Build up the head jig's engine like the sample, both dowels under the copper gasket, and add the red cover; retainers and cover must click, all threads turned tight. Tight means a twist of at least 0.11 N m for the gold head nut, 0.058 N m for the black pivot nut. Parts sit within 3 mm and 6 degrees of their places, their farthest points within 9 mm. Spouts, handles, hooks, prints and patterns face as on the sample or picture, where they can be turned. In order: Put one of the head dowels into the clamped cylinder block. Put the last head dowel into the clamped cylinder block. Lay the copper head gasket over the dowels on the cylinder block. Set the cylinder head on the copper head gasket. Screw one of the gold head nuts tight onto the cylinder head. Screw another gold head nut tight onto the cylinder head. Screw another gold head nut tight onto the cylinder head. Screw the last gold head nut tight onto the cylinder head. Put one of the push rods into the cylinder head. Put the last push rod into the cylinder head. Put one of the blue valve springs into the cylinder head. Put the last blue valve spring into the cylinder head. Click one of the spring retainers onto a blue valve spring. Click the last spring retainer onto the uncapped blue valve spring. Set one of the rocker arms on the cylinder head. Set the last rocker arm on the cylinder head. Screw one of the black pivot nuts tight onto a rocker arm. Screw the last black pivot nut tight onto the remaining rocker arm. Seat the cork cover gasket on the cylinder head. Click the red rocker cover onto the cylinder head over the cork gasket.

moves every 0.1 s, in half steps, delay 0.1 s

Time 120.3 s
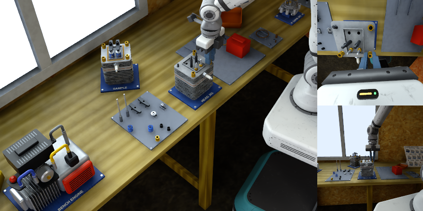C547 R531779551500600500578500562012e606669529

R501500498500606500500
R501500498500606500500
R501500498500606500500
R500500500500600500500
R500500500500564500500
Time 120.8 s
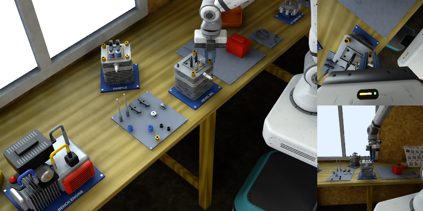C547 R531779551501600500596499471014e606669529

hold
R500500500
hold
R500500500500500500510
R500500500500500500505
hold
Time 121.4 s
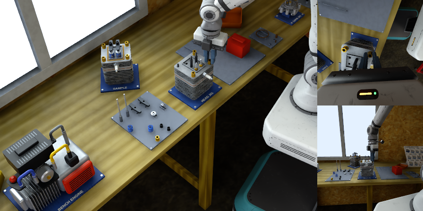C547 R531779551501600500589499454014e606669529

hold
hold
hold
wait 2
R500486500500500500504
R499470498500498500500
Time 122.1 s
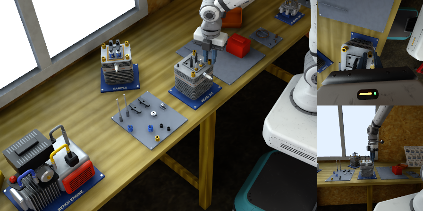C547 R531778551501600500589499454021e607669529

R491444487500484500500
R482424478500468500500
R470412466500446500500
R465410456500430500500
R457420448500422500500
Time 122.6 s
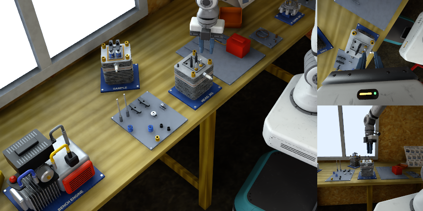C547 R525758544500600500599500490023e612668527

R453444442500422500500
R452504444498422499500
R455562449498420499500
R458592452500420500500
R460594453500422500500
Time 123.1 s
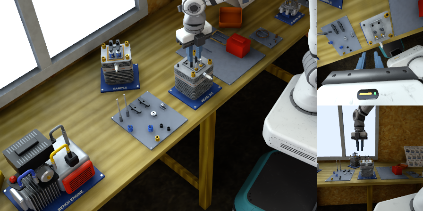C547 R513763530501600500580499560023e600670525

R458586446500422500500
R449578439498422501500
R443568433498420501500
R440560428500420500500
R439556425500422500500
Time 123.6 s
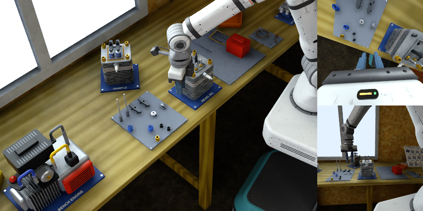C547 R499783513501600500519500598023e580678520

R437554425499422502500
R437554425499422502500
R438556427499424502500
R446558436500434500500
R457558450498448499500
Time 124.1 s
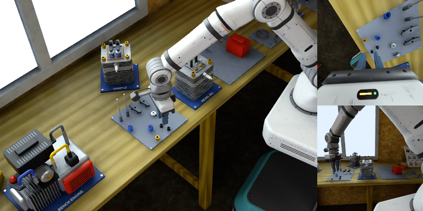C547 R483799494501600501452500588023e561691510

R476548470498470501500
R491534489499488502500
R499516498
hold
hold
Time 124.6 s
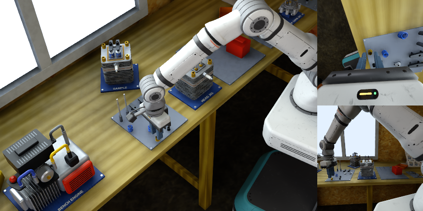C547 R480807490500600500440500580023e555696507

hold
hold
hold
R500508500
R500518500
R500522500
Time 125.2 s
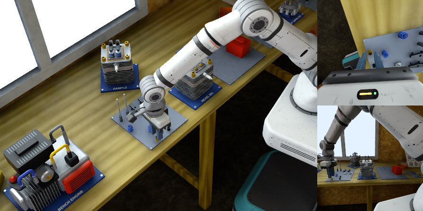C547 R480809490500600500440500580023e555697507

R500520500
R502512501
hold
hold
R500498500500500500484
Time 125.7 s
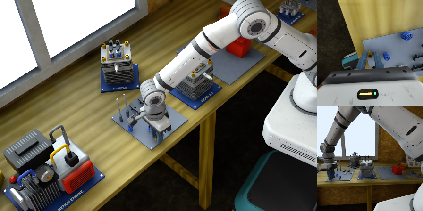C547 R480811490500600500440500580023e554698507

hold
R500500500
hold
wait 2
R501488502
R504476507500494500500
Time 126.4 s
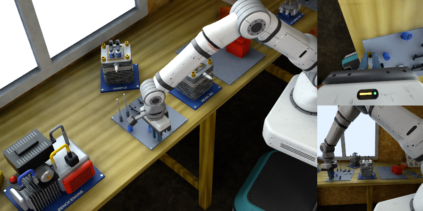C547 R480811490500600500440500580012e554698507

R511460526500476500500
R517450547500454500500
R524446568500432500500
R530446580500418500500
R531446584500414500500
